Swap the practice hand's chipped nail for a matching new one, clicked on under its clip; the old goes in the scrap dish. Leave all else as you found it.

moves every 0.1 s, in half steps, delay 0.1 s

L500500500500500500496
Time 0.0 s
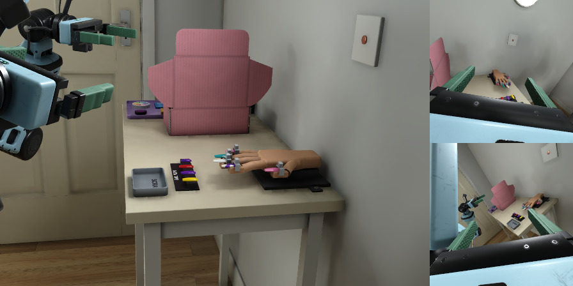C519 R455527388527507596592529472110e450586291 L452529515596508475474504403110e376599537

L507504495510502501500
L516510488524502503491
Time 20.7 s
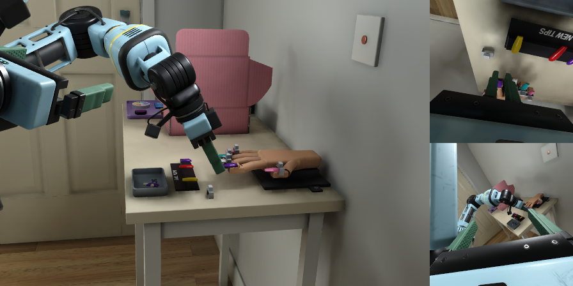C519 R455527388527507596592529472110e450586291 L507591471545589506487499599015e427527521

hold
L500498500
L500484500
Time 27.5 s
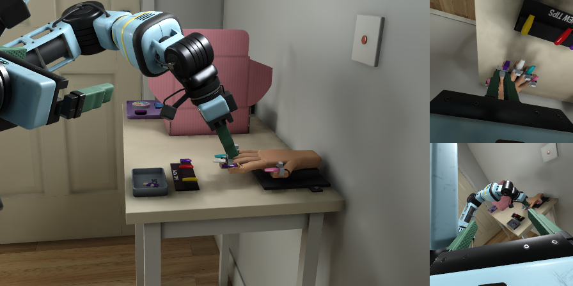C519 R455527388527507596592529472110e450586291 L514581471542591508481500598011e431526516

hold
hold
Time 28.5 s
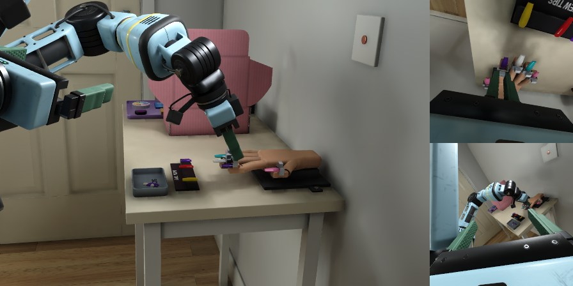C519 R455527388527507596592529472110e450586291 L516584472541590516481491598011e434525512

L500506503
L500506506
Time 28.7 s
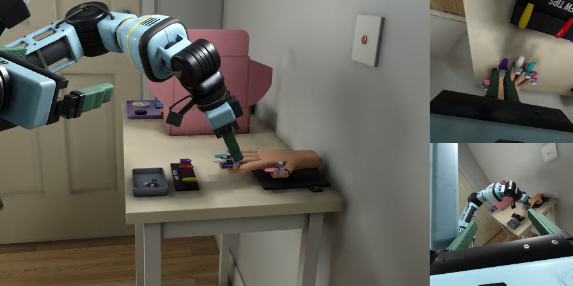C519 R455527388527507596592529472110e450586291 L516584472541590516481491598011e434525512

L502506507497500500500
L505506507493500499500
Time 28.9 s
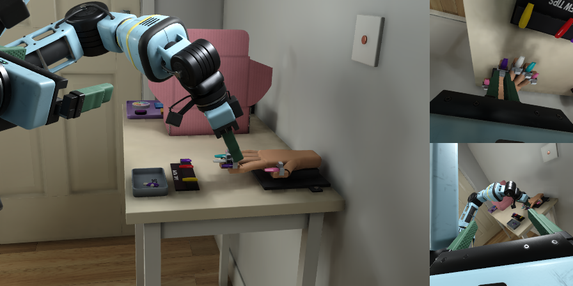C519 R455527388527507596592529472110e450586291 L516584472541590515481492598011e433525513

L507508507490500499500
L507504504490500499500
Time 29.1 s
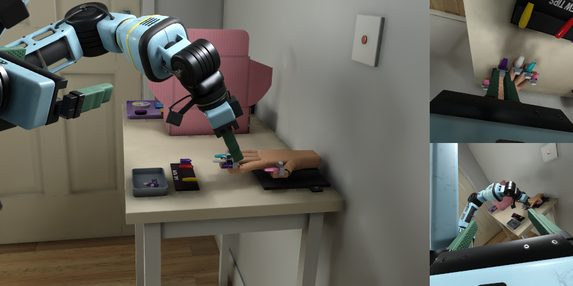C519 R455527388527507596592529472110e450586291 L516585472541590512482495598011e433526514

L506502503493500499500
L501502501496500499500
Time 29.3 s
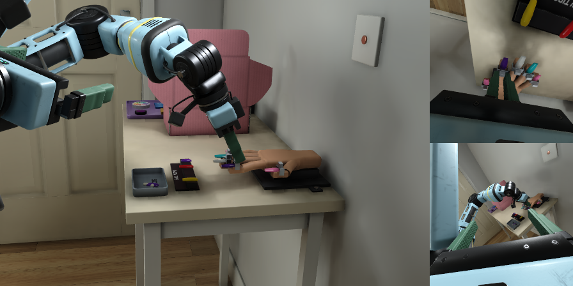C519 R455527388527507596592529472110e450586291 L517586473542591509482499598011e433527515

L500504500
hold
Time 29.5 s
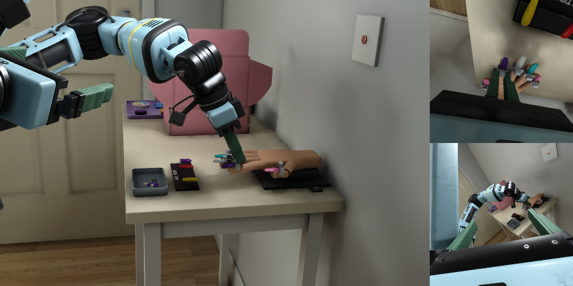C519 R455527388527507596592529472110e450586291 L517586473542590508482500598011e432527515

hold
L500508500
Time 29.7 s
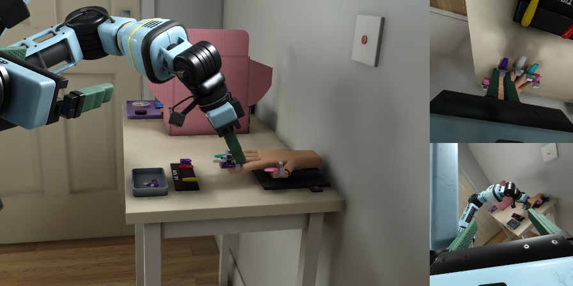C519 R455527388527507596592529472110e450586291 L517586473542590508482500598011e432527515

L500514500
L500522500
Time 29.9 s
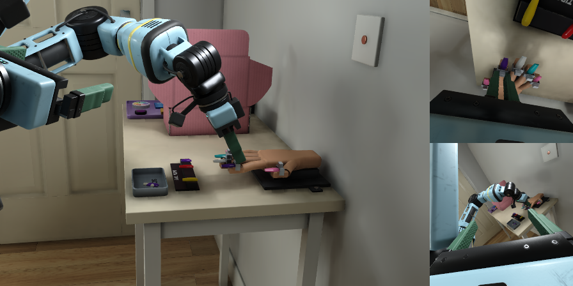C519 R455527388527507596592529472110e450586291 L517586473543590508481500598011e432527515

L500530500
L499534501
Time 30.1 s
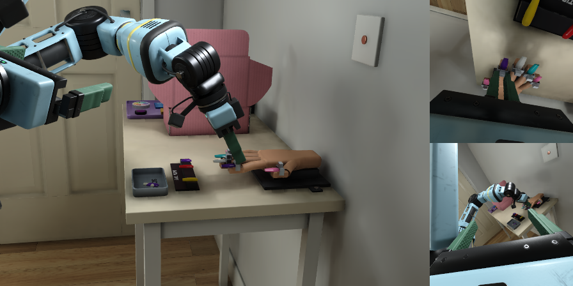C519 R454527388527507596592529472110e450586291 L517586473544590508481500598011e432527515

L499538501
hold
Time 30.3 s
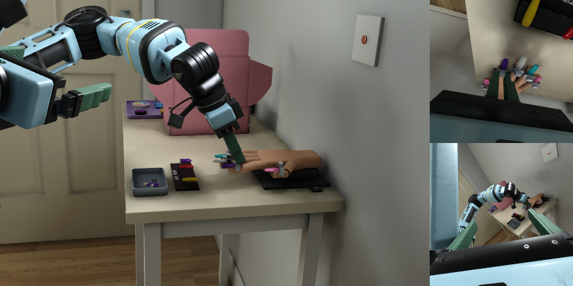C519 R454527388527507596592529472110e450586291 L517586473544589508481500598011e432527516

hold
L500526500e506516503
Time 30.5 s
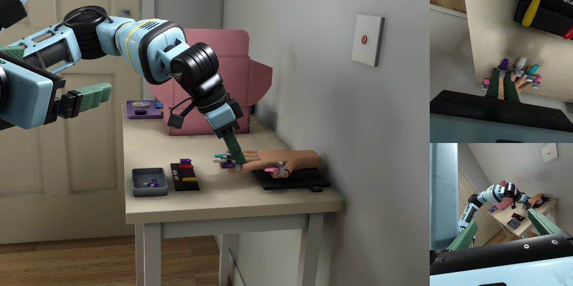C519 R454527388527507596592529472110e450586291 L517586473544589508481500598011e432527516

L500512500
L500502500
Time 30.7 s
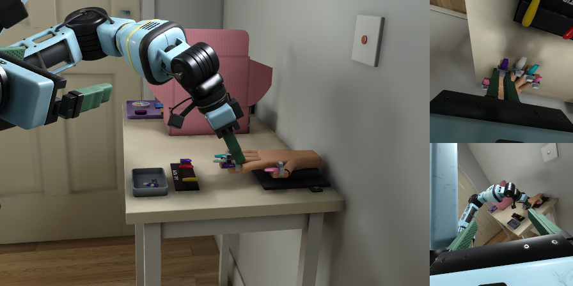C519 R455527388527507596592529472110e450586291 L517586473543590508482500598011e432528516

L500496500
L500494500
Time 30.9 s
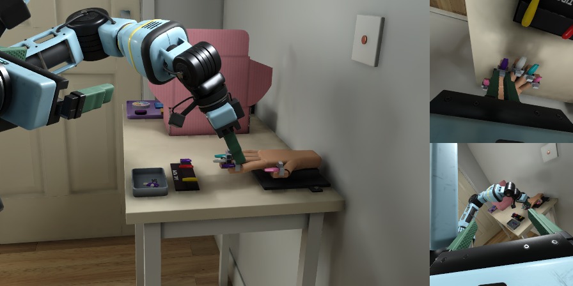C519 R455527388527507596592529472110e450586291 L517586473542590508482500598011e432528516

hold
hold
L500494500500500500510
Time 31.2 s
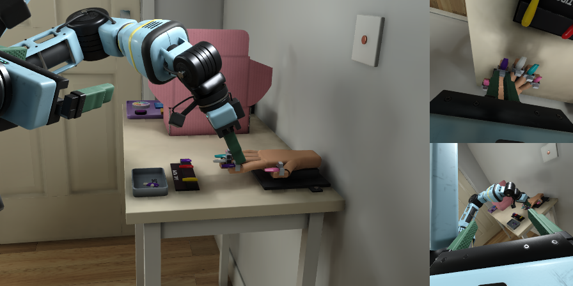C519 R455527388527507596592529472110e450586291 L517586473542590508482500598011e432528515

L500494500500500500509
hold
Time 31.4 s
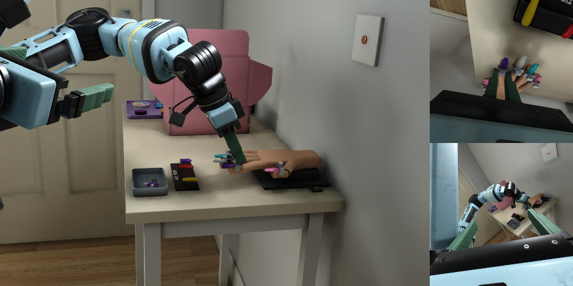C519 R455527388527507596592529472110e450586291 L517585473542590508482500598020e432528515

hold
L497492500
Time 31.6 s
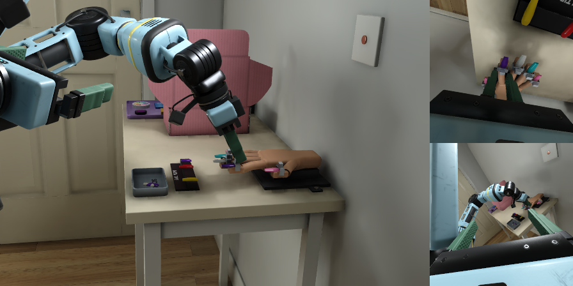C519 R455527388527507596592529472110e450586291 L517585473542590508482500598020e432528515

L496474499
L486456498500500500516
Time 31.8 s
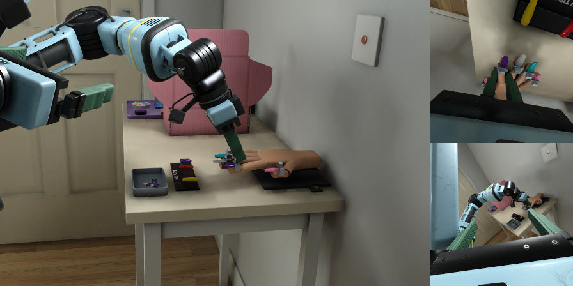C519 R455527388527507596592529472110e450586291 L517582473542590508482500598020e432526515

L470442494
L456430492500500500531
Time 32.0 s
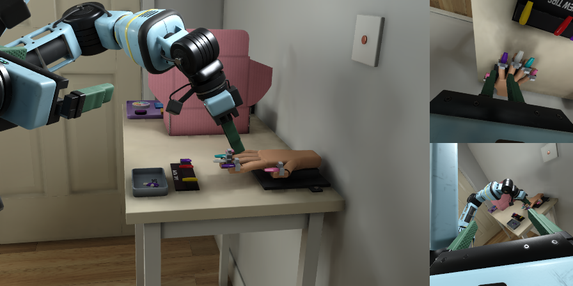C519 R455527388527507596592529472110e450586291 L514576472542590508482500598036e429523516

L447422490e467470513
L444422490500500500522e465470512
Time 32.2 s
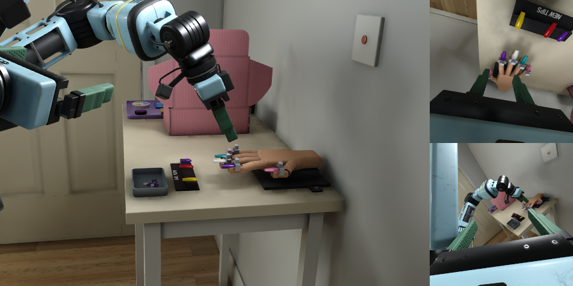C519 R455527388527507596592529472110e450586291 L508568471542590508482500598055e426520517

L446426491e466470507
L454438491501500501511e475476504
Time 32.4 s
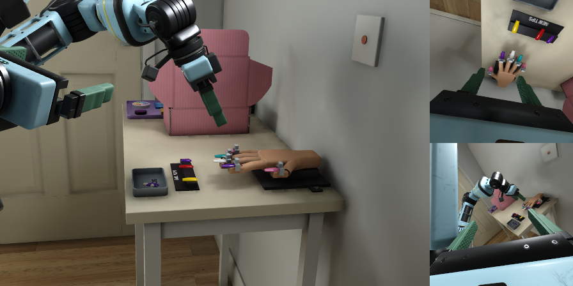C519 R455527388527507596592529472110e450586291 L502559470543590508482500598072e422516518

L469456493
L481474497
